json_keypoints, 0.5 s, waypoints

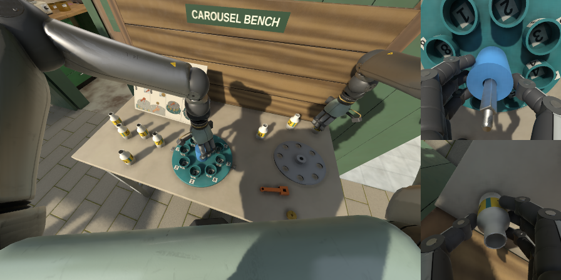R 573 -595 57, 1 0 -100, -39 92 0, 35, tips 0 -25 144, 23 19 145, 0 29 147, -23 19 145. L 449 12 79, -5 0 -100, 84 54 -5, 51, tips 0 34 145, 23 -29 147, 0 -34 147, -23 -25 146. Base. Camera 128 -7 587, 58 -3 -81, -6 -100 0
{"right": {"points": [571.4, -595.6, 177.3, 583.3, -620.7, 57.3, 561.8, -569.6, 57.3], "thumb": [0.0, -24.6, 144.2], "index": [23.0, 19.2, 145.1], "middle": [0.0, 28.6, 147.0], "ring": [-23.0, 19.3, 145.2]}, "left": {"points": [455.2, 12.0, 198.6, 478.6, 30.8, 77.1, 419.2, -7.6, 80.4], "thumb": [0.0, 34.5, 145.1], "index": [23.0, -28.8, 146.6], "middle": [0.0, -34.0, 147.3], "ring": [-23.0, -24.9, 145.8]}, "base": [0.0, 0.0, 0.000]}

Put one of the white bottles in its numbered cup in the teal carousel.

{"right": {"points": [571.8, -594.9, 194.1, 580.2, -613.4, 74.1, 564.1, -576.0, 74.1], "thumb": [0.0, -17.1, 142.2], "index": [23.0, 18.8, 145.1], "middle": [0.0, 15.6, 144.0], "ring": [-23.0, 18.8, 145.1]}, "left": {"points": [455.5, 12.0, 197.9, 482.2, 33.0, 76.2, 416.0, -9.8, 79.9], "thumb": [0.0, 40.6, 145.1], "index": [23.0, -37.8, 146.5], "middle": [0.0, -38.4, 146.2], "ring": [-23.0, -34.9, 145.8]}, "base": [0.1, 0.1, 0.000]}
